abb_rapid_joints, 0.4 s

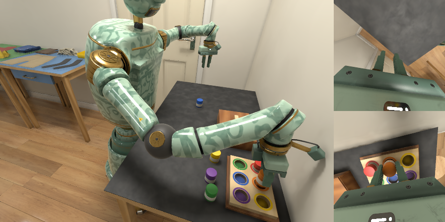R joints 74 31 -40 70 94 -126 64, 655 -305 865, 16 0 -99, 2 -100 1, 33. L joints 96 88 -72 127 140 -123 23, 375 396 949, -1 0 -100, -86 -51 1, 24. Torso joints 228. Base. Camera 464 -676 1298, -26 79 -56, 95 32 1
T_ROB_R: MoveAbsJ [73.9,30.6,-39.9,70.2,93.8,-126.3,64.4], vmax, fine, tool0;
T_ROB_R: g_MoveTo 33.0;
T_ROB_L: MoveAbsJ [96.2,88.3,-72.2,127.3,139.5,-123.3,22.9], vmax, fine, tool0;
T_ROB_L: g_MoveTo 24.3;
Set_torso [227.8];
Set_base [0.0,0.0,0.0];

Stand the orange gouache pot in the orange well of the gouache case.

T_ROB_R: MoveAbsJ [73.2,30.6,-39.9,70.1,93.0,-125.3,63.7], vmax, fine, tool0;
T_ROB_R: g_MoveTo 28.2;
Set_base [0.0,0.1,0.0];
